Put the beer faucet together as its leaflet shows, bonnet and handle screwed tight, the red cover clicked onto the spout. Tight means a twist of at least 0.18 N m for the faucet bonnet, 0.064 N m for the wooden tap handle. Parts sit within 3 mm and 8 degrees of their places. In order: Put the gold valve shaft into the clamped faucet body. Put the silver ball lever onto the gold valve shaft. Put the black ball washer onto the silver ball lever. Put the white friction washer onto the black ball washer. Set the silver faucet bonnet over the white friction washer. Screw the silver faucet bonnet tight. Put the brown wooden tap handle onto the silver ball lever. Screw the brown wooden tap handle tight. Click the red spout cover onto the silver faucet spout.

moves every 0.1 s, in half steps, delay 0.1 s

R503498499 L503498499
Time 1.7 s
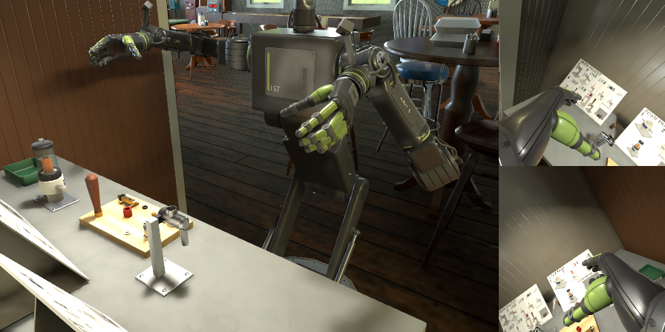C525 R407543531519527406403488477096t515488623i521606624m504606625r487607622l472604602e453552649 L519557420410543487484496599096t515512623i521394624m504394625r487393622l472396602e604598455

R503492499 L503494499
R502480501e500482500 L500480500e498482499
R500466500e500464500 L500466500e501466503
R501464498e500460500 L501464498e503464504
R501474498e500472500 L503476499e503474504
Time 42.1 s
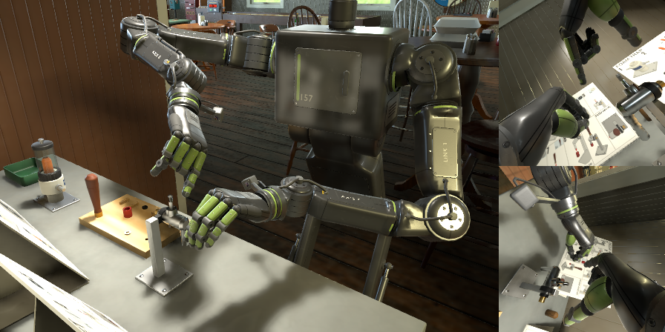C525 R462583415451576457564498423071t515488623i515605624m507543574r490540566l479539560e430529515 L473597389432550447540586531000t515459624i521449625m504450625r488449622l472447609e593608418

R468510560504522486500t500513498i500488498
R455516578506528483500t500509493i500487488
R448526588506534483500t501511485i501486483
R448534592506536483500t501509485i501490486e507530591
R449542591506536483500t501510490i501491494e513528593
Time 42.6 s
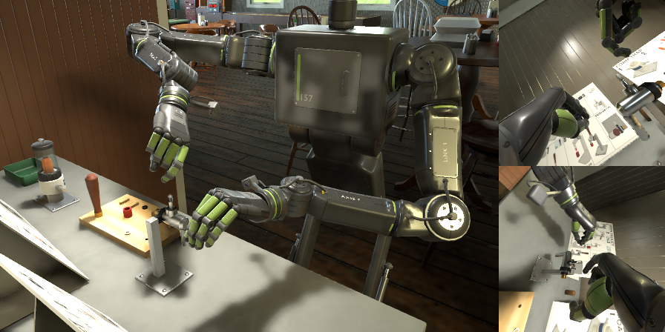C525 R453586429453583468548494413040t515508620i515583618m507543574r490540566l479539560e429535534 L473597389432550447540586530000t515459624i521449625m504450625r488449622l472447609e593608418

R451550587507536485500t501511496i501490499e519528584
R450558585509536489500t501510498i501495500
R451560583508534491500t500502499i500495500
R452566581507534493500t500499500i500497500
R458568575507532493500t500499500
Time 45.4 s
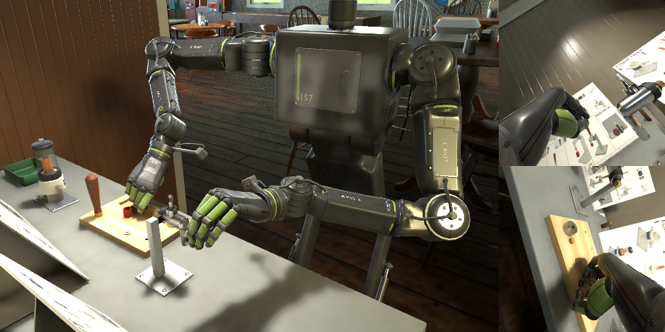C525 R430631472463593504490500401011t518529606i517566607m507543574r490540566l479539560e435548558 L473597389432550447540586531000t515459624i521449625m504450625r488449622l472447609e593608418

Ri501495500
Ri501495500
R503500502t500501500i500495500
Rt500502500i500495500
Rt500503500i500495500
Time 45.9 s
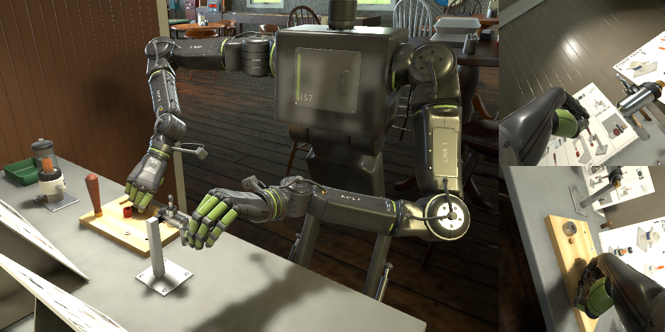C525 R430631472463593503490500401004t518533606i518561608m507543574r490540566l479539560e435548558 L473597389432550447540586531000t515459624i521449625m504450625r488449622l472447609e593608418

Rt500503500i501495500
Rt500500499i500499499
Rt501502498i501497498m500500497r500500497l501500498
hold
Rt501504499i501496499m500500497r500500497l501500497
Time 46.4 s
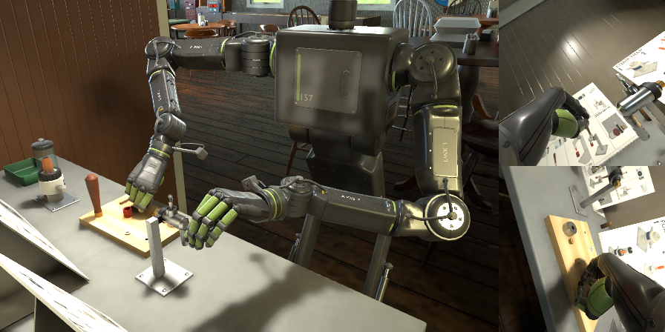C525 R430631472463593504490500401002t518534606i518559607m507543574r490540565l479539559e435548558 L473597389432550447540586531000t515459624i521449625m504450625r488449622l472447609e593608418

Rm500500497r500500497
Rt500503499m500500497l500500497
Rm500500497r500500497
hold
Ri500496498m500500497r500501498l500501498
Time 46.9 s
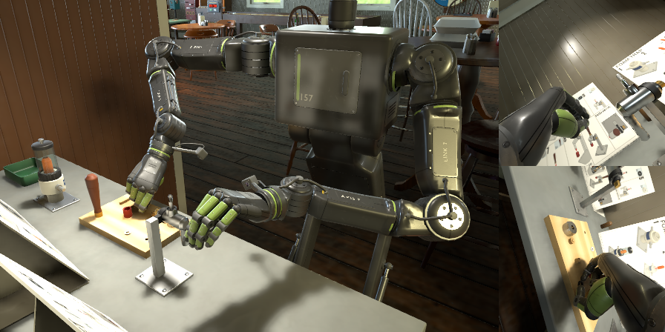C525 R430631472463593504490500401002t518534606i519559608m507543568r490540560l479539555e435548558 L473597389432550447540586531000t515459624i521449625m504450625r488449622l472447609e593608418

R503498502
R503488502
R502476501m500501498r500501499l500501499
R503470499i500497499m500501500
R504470498500498500500t500502499i500498499m500500501r500501500l500500501
